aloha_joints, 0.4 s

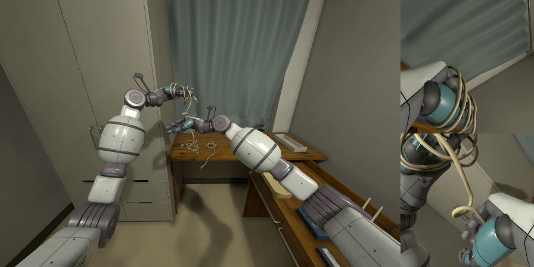R joints 83 25 -52 87 99 -43 49, 781 144 535, -33 91 -26, 94 35 0, 18, tips 21 39 153, 29 78 155, 6 78 154. L joints 75 15 -9 88 75 -61 63, 853 47 706, -4 -100 3, -100 4 -1, 0, tips 14 -49 154, 30 -61 154, 5 -63 154. Torso joints 520. Base. Head 0 23. Camera 179 0 770, 92 0 -39, 0 -100 0
[1.303, 0.255, -0.164, 1.527, 1.310, -1.064, 1.095, 0.00, 0.014, -0.049, 0.154, 0.030, -0.061, 0.154, 0.005, -0.063, 0.154, 1.443, 0.441, -0.903, 1.526, 1.731, -0.743, 0.853, 0.15, 0.021, 0.039, 0.153, 0.029, 0.078, 0.155, 0.006, 0.078, 0.154, 0.520, 0.000, 0.000, 0.000, -0.001, 0.398]

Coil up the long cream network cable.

[1.317, 0.258, -0.163, 1.518, 1.325, -1.080, 1.090, 0.00, 0.022, -0.066, 0.148, 0.029, -0.052, 0.151, 0.006, -0.057, 0.152, 1.409, 0.434, -0.884, 1.520, 1.754, -0.726, 0.821, 0.16, 0.021, 0.039, 0.153, 0.029, 0.077, 0.155, 0.006, 0.078, 0.154, 0.520, 0.000, 0.000, 0.000, -0.001, 0.399]
